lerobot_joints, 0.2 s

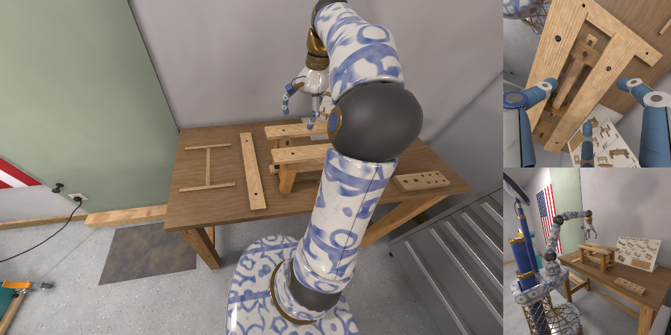R joints 17 15 5 74 -2 90 -12, 496 -101 290, 1 -1 -100, 100 0 1, 98, tips 0 -57 146, 49 29 147, -49 29 147. Torso joints 473. Base. Camera 15 140 642, 63 -9 -77, -14 -99 0
{"j1.pos": 16.7, "j2.pos": 15.1, "j3.pos": 5.0, "j4.pos": 73.9, "j5.pos": -1.7, "j6.pos": 90.5, "j7.pos": -11.7, "grip.pos": 69, "thumb_x.pos": 0.0, "thumb_y.pos": -57.1, "thumb_z.pos": 146.5, "index_x.pos": 49.2, "index_y.pos": 28.5, "index_z.pos": 146.7, "middle_x.pos": -49.3, "middle_y.pos": 29.1, "middle_z.pos": 146.9, "t1.pos": 472.6, "forward.pos": 0.0, "left.pos": 0.0, "turn_left.pos": 0.0}

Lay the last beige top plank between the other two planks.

{"j1.pos": 12.1, "j2.pos": 12.5, "j3.pos": 8.1, "j4.pos": 75.9, "j5.pos": -1.9, "j6.pos": 91.6, "j7.pos": -11.1, "grip.pos": 69, "thumb_x.pos": 0.0, "thumb_y.pos": -58.1, "thumb_z.pos": 146.4, "index_x.pos": 49.2, "index_y.pos": 28.7, "index_z.pos": 146.8, "middle_x.pos": -49.2, "middle_y.pos": 29.0, "middle_z.pos": 147.0, "t1.pos": 472.5, "forward.pos": 0.0, "left.pos": 0.2, "turn_left.pos": 0.0}
